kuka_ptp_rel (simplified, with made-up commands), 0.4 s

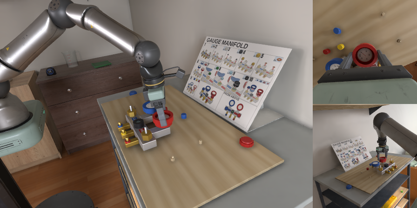R joints 2 54 -50 83 48 58 -37, 575 -328 84, 11 -5 -99, -43 -90 0, 73. Torso joints 505. Camera 349 -864 439, 32 83 -46, 91 -41 -11

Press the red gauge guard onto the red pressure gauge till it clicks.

PTP_REL {A1 0.66, A2 1.33, A3 1.27, A4 0.12, A5 0.76, A6 -1.57, A7 -0.46}
GRIP(63.1)
